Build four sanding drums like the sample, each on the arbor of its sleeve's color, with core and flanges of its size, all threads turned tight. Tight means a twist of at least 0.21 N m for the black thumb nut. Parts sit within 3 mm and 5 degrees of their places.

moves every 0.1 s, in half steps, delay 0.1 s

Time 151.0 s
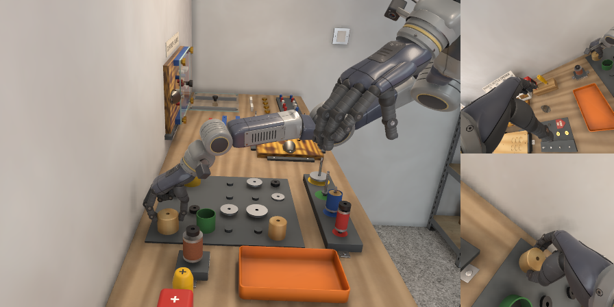C524 R465634449500600500400500495046t515517624i524578625m507578625r490540560l479539554e567579475 L547549378500600500597500524096t515512623i521394624m504394625r487393622l472396602e607542434

Rr500501497l500501498
R506498499
hold
Rt500515498r500501499l500501499
hold
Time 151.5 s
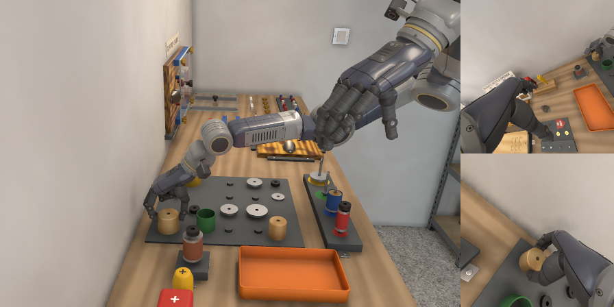C524 R466634449500600500400500495046t515517624i524578625m507578625r490541557l479541552e567579475 L547549378500600500597500524096t515512623i521394624m504394625r487393622l472396602e607542434

R503490500e495484496 L504492498e498492499
R503474500r499501499e495470496 L504476498e498478499
R504458498e495456496 L503460500e497462497
R506446499e497450497 L504450498e497454497
R506440499e497448497 L504444498e495448496
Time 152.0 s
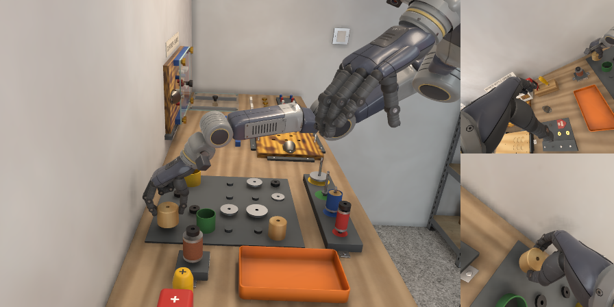C524 R466628449500600500400500495046t515517624i524578625m507578625r490542556l478541551e567575476 L547543378500600500597500524096t515512623i521394624m504394625r487393622l472396602e607537434

R504446498e495448496 L504448498e495452496
R504452498e495448496 L501452498e497454497
R504456498e495450496 L501458498e497456497
R503462500e497450495 L504466498e500462500
R504478501e495466496 L504480498e500478500
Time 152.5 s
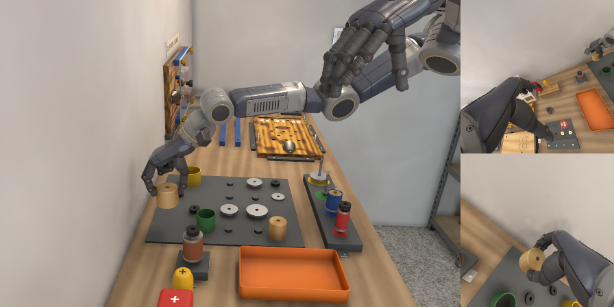C524 R466614449500600500400500495046t515517624i524578625m507578625r490542556l478541551e567562476 L547530378500600500597500524096t515512623i521394624m504394625r487393622l472396602e606524434

R506492499500500500500 L504494498
hold
hold
hold
R506492499
